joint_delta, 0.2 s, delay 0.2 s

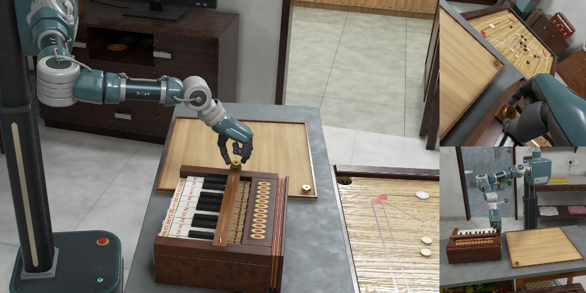R joints 42 82 -48 87 79 -46 8, 538 -498 154, 0 -1 -100, 100 -4 0, 14, tips 13 28 124, 18 68 125, 6 45 70, -10 42 62, -21 41 56. Torso joints 729. Base. Camera 310 -1855 960, 12 86 -49, 99 -12 2

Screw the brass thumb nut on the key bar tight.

R500500500501500500501486t491512500i509488499m500500499r500500500l499500500 B500500500
